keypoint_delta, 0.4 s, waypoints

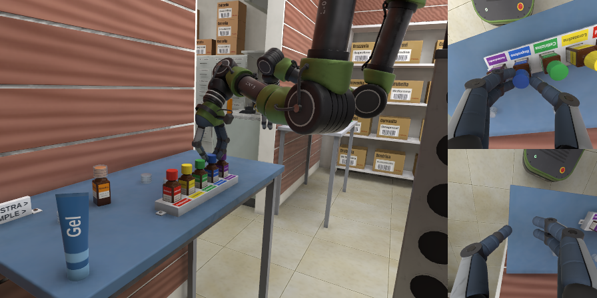R 176 146 1125, -2 100 -6, -30 -7 -95, 34, tips 0 -26 145, 12 25 147, -12 25 147. L -30 203 833, 5 100 4, -77 6 -63, 22, tips 0 20 145, 12 -19 146, -12 -19 147. Base. Camera 1091, 1 22 98, 100 -4 0

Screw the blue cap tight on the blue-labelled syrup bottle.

R500500500501500504499499495t500500500i500501500m500500500 L498501506514498515493500466t500481492i500515495m500516494 B500500500
